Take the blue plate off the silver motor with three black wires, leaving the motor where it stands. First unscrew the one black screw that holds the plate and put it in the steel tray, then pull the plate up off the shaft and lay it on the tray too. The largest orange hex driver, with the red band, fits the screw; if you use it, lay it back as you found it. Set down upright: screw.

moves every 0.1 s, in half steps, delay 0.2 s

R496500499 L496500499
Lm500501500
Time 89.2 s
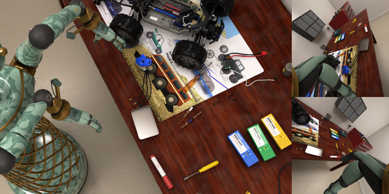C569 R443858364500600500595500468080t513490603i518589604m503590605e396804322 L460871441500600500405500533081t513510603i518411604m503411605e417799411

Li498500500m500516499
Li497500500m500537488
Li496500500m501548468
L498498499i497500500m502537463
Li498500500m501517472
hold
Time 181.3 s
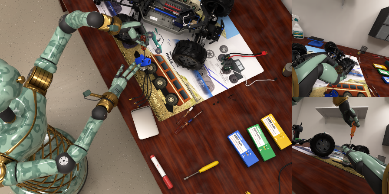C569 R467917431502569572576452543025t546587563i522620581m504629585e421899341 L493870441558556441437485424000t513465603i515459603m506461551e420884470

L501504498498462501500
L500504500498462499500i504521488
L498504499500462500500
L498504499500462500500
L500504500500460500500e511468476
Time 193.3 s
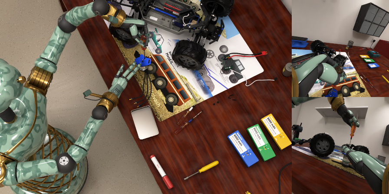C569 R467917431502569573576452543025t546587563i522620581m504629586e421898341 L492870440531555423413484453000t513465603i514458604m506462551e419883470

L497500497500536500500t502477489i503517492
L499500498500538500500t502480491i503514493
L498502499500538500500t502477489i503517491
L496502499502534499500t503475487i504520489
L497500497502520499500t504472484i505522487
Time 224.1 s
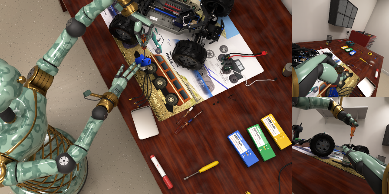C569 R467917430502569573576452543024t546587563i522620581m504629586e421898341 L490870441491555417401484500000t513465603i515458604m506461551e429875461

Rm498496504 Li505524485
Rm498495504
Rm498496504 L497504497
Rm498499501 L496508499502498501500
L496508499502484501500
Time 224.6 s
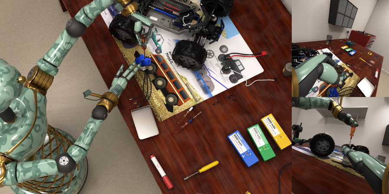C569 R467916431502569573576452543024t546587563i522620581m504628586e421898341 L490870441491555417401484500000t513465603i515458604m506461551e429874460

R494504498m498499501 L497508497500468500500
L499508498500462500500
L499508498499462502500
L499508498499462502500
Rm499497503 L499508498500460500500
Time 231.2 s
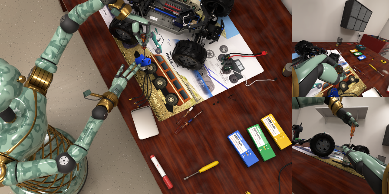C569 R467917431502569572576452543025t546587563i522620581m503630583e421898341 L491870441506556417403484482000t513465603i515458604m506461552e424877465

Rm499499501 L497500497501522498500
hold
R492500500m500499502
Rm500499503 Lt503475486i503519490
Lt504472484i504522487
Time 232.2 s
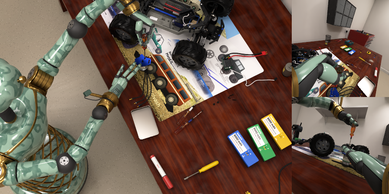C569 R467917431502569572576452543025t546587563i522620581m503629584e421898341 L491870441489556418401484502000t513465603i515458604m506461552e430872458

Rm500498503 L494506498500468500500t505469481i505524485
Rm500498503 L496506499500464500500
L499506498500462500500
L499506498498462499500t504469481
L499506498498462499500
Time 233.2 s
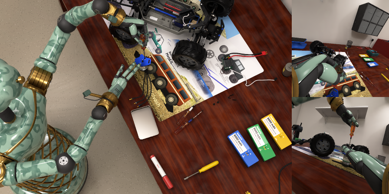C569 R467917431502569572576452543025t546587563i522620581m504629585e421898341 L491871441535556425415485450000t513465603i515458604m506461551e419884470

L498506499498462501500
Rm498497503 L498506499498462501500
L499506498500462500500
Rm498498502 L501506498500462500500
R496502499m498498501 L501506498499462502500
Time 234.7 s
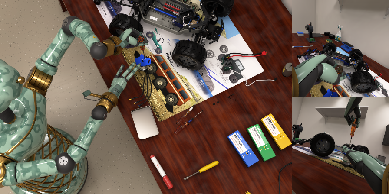C569 R467917430502569572576452543025t546587563i522620581m504630585e421898341 L493871443583556495504485401000t513465603i515458604m506461551e427869458

L500508500500462500500e503456453
Rm498496503 L499506502500462500500e504462449
L502506501500462500500
Rm498496504 L502506501500466500500
Rm498498503 L500506500500480500500
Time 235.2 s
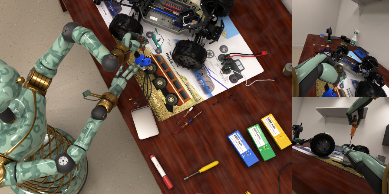C569 R467917430502569572576452543025t546587563i522620581m504629585e421898341 L493871443579556524539485409000t513465603i515458604m506461551e430859446

hold
Rm498497504
Rm498496505
hold
hold
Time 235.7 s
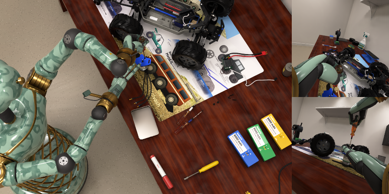C569 R467917430502569572576452543025t546587563i522620581m504629585e421898342 L493871444574556537553485416000t513465603i515458604m506461551e431857440

Rm498497503
hold
hold
Rm498496503
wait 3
Rm498498503
hold
hold
Rm498496505
hold
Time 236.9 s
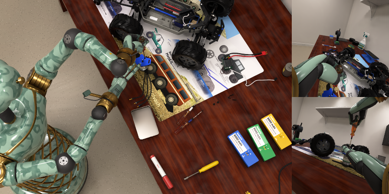C569 R467917430502569572576452543025t546587563i522620581m504629585e421898342 L493871444574556537553485416000t513465603i515458604m506461551e431857440

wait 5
Rm498496503
hold
Rm498497503
Rm498496504
Rm498497504
hold
hold
hold
hold
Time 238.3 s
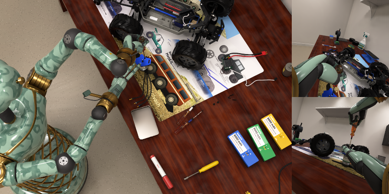C569 R467917430502569573576452543025t546587563i522620581m504629586e421898342 L493871444574556537553485416000t513465603i515458604m506461551e431857440

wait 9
Lt503469481
hold
Rm498496503
hold
hold
Rm498495504
hold
Rm498496504 Le500496494
L499502498
R496500499 L498500499501504498500e494492500
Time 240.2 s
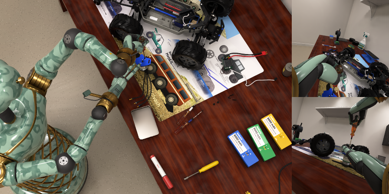C569 R467917431502569572576452543024t546587563i522620581m504628585e421898342 L493871444574556537553485416000t513465603i515458604m506461551e431857440

Rm498496505 L498500499501518498500e482492520
Rm498496505 L496500501500532500500
L496500501500536500500
Rm498496505 L496500501500536500500t503473484i504521488
Rm498496504 L496500499500538500500t502477489i503516492e485524548
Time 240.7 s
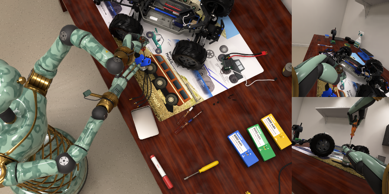C569 R467916430502569573576452543024t546587563i522620581m504628586e421898341 L493871443579556526541485410000t513465603i515458604m506461551e427855444

Rm498497503 L498500499500538500500
Rm498498503 L498500501500536500500t502476488i503517491e489534545
L498500499500536500500t502477488i503516491e496544543
Rm498498502 L498500499500538500500e501550540
Rm498495505 L498500499502536501500t502476488i503517491e500550535
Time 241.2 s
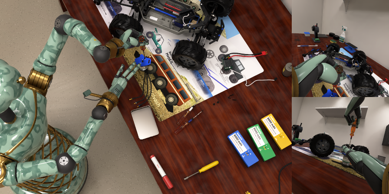C569 R467916431502569573576452543024t546587563i522620581m504628587e421898341 L493871443583556497507484401000t513465603i515458604m506461552e421861457

Rm498498502 L498500499502536501500t502477488i503516492e500548529
L498500499500536500500e501550525
Rm497499500 L498500501500536500500
Rm497499500 L498500501500536500500i503517491e498536516
Rm497499500 L498500499500538500500t503475487i504519490
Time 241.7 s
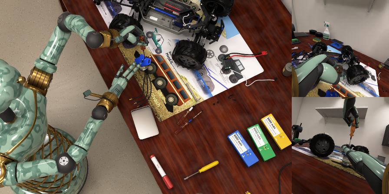C569 R467916430503569573576451543024t546587563i522620581m504627588e421898341 L493871442576556468472485405000t513465603i514458604m506461552e421875466

Rm497499499 L498500499500538500500t502477489i503517492
Rm497499499 L498500499500536500500t502477488i503517491
Rm497499498 L498500499502536501500
L498500499502536499500i503517491
Rm498499498 L498500499501538498500
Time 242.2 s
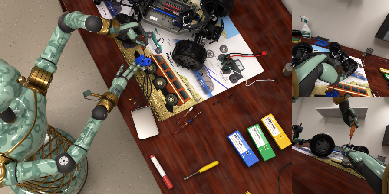C569 R467916431503569573576451543024t546587563i522620581m504628587e421898341 L492871442560556443440484421000t513465603i515458604m506461552e419883470

Rm498497500 L498500499500538500500
Rm498499500 L498500499500536500500
Rm498498502 L499500498502536501500
L499500498502536501500
L498500499501536498500
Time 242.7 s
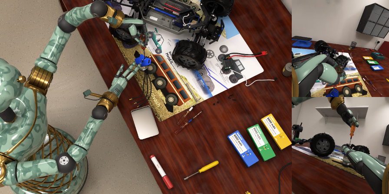C569 R467917431502569572576452543024t546587563i522620581m503628583e421898341 L492871441536556425416484448000t513465603i515458604m506461552e419884470

Rm499499503 L498500499501538498500
L498500499502538501500
Rm499498503 L497500497502536501500
Rm499498503 L499500498500534500500
L498500499501530498500
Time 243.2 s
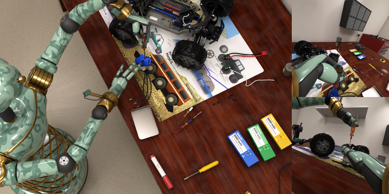C569 R467917431502569572576452543025t546587563i522620581m503629584e421898341 L491871441507556417403484481000t513465603i515458604m506461552e423878467

Rm499498503 L496500499501518498500
hold
Rm499497504
Rm499498503 Lt502476487i503518490
Lt503471484i504522487
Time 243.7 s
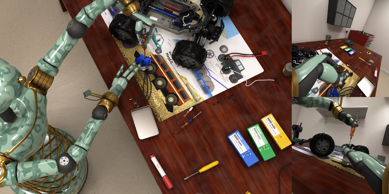C569 R468916430502569573576452543024t546587563i522620581m504629585e421898341 L491870441489556418401484502000t513465603i515458604m506461552e430872458

L495504496t503474486i504519489
Rm499499502 L495506496t504472483i504522487
Rm499498502 L496506499502488501500t504472484i504521488
Rm499497503 L496506499502472501500t504470482i505523486
R494504500m499495505 L496506499500464500500t504469481i505524485
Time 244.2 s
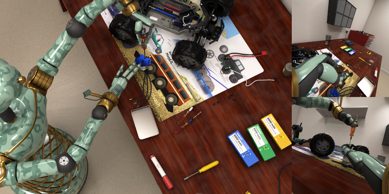C569 R467916431502569573576452543025t546587563i522620581m504629586e421898341 L491871441491556418401485501000t513465603i515458603m506461551e429873459

R494504500m499499501 L496506499498462499500
Rm499499500 L498506499498462499500
Rm499499500 L498506499500462500500
Rm499499500 L499506498499462502500
Rm498499499 L499506498499462502500
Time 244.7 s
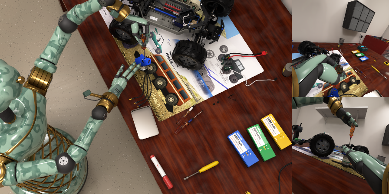C569 R467916430503569573576452543024t546587563i522620581m504628587e421898341 L491871441519556419406485468000t513465603i515459603m506461551e421881469

Rm498499499 L498506499500462500500e501520504
Rm498499499 L498506499498462499500
Rm498499499 L498506499498462501500
Rm498499499 L499506498499462502500
Rm499499498 L499506498500462500500
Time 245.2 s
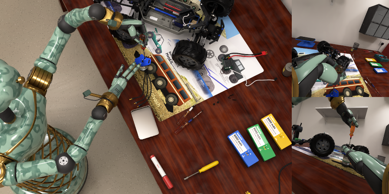C569 R467917431503569573576452543025t546587563i522620581m504629586e421898341 L492871441548556433426485434000t513465603i515459603m506461551e419885471

L499506498500462500500
Rm499498499 L499506498500462500500t505469481
Rm499499498 L499506498498462499500
L499506498498462501500
Rm499499500 L501506498499462502500
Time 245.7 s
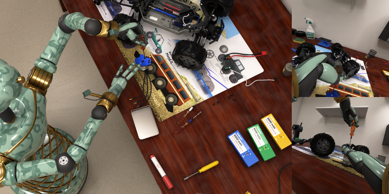C569 R467917431502569572576452543025t546587563i522620581m504629583e421898341 L492871442568556452451485414000t513465603i515459603m506461551e420882469

Rm499499501 L501506498500462500500
Rm499500502 L499506498500462500500
Rm499500503 L499506498500460500500
Rm499499503 L501506498500460500500
L501506498500462500500
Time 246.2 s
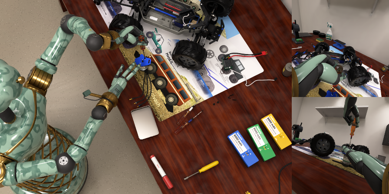C569 R467917431502569572576452543025t546587563i522620581m503629582e421898341 L493871442580556478484485402000t513465603i515459603m506461551e424875464

Rm500498502 L501506498498462499500
Rm500498503 L500506500498462499500
L500508500499462502500e509464459
L501508498500462500500e502456455
Rm500497505 L500506500500462500500e505462452
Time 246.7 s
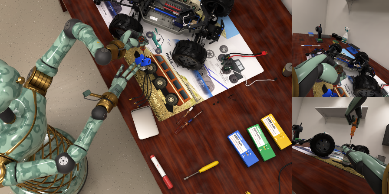C569 R467917430502569572576452543025t546587563i522620581m503629584e421898341 L493871443583556508520485403000t513465603i515459603m506461551e429867455

Rm500498503 L500506500500462500500
L500506500500462500500
L500504500500474500500
hold
L499506502
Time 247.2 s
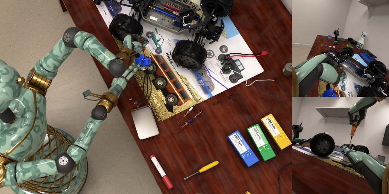C569 R467917430502569573576452543025t546587563i522620581m504629585e421898342 L493871443575556536552485416000t513465603i515459603m506461551e431857441

Rm498498503
hold
L500504500
Rm499496505 L498502499e497496497
R496500499m499495505 L498500499501512498500e483490508
